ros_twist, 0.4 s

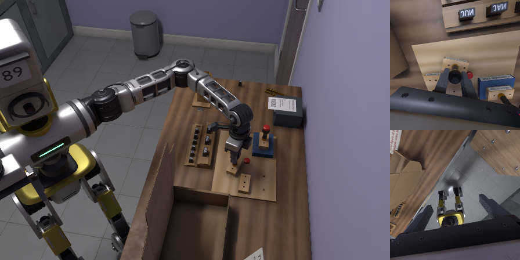R 374 -152 449, 0 0 -100, 0 -100 0, 110. L 381 517 82, 1 0 -100, -32 95 0, 28. Base. Camera 876 -105 1057, -52 45 -73, 66 75 0

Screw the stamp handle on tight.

right_twist: {linear: {x: 0.000, y: 0.000, z: 0.000}, angular: {x: 0.00, y: 0.00, z: 0.00}}
right_gripper: {position: 0.110}
left_twist: {linear: {x: 0.001, y: 0.001, z: 0.000}, angular: {x: 0.00, y: -0.01, z: -2.07}}
left_gripper: {position: 0.000}
cmd_vel: {linear: {x: 0.000, y: 0.000}, angular: {z: 0.000}}
